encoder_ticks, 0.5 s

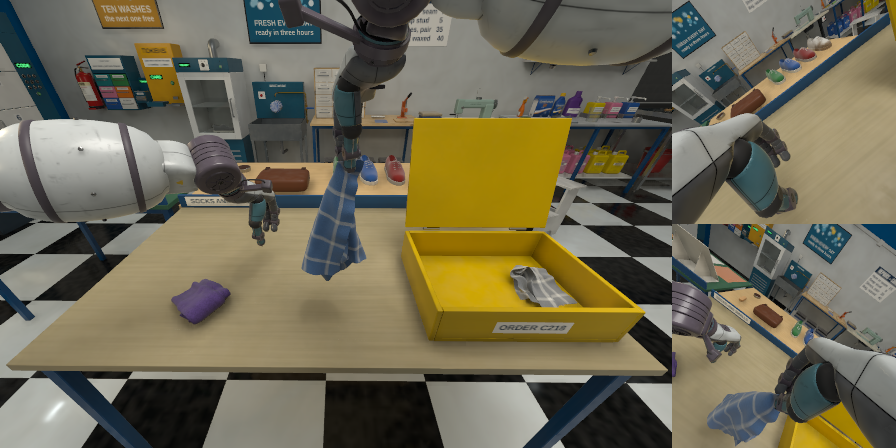R joints 153 37 -94 113 83 -83 72, 679 -26 385, 1 -1 -100, 100 9 0, 0, tips 24 50 153, 32 69 153, 10 63 155. L joints 137 49 -108 104 -112 57 -124, 820 189 143, 0 -1 -100, -99 14 0, 45, tips 21 -26 153, 33 -91 155, 9 -91 154. Torso joints 367. Base. Head 0 32. Camera 246 0 519, 85 0 -52, 0 -100 0
3790,2474,984,3336,2997,1108,2864,0,24,50,153,32,69,153,10,63,155,3603,2610,824,3230,774,2698,633,45,21,-26,153,33,-91,155,9,-91,154,367,0,0,2048,2047,2407

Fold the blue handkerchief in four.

3790,2474,984,3336,2997,1108,2864,0,25,74,143,31,63,151,8,50,148,3603,2610,824,3229,774,2697,633,45,21,-25,154,33,-91,155,9,-91,155,367,0,0,2048,2046,2406
